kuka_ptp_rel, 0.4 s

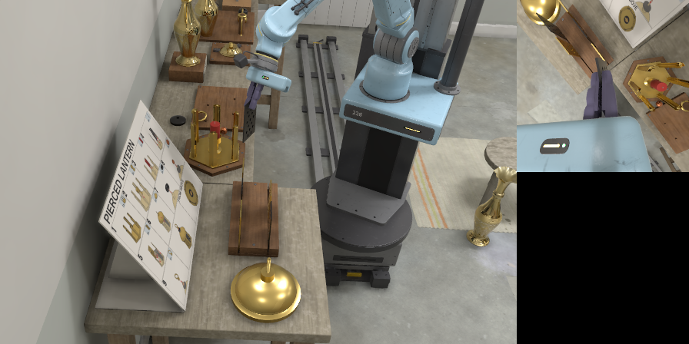R joints 13 30 -18 97 -121 -33 -54, 641 -224 263, 59 -3 -81, -6 -100 0, 2. Torso joints 495. Base. Camera 1686 245 986, -71 -30 -63, -43 90 6

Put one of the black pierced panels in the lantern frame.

PTP_REL {A1 -3.50, A2 -1.01, A3 -11.76, A4 -2.34, A5 -5.20, A6 -2.13, A7 17.47}
GRIP(0.3)
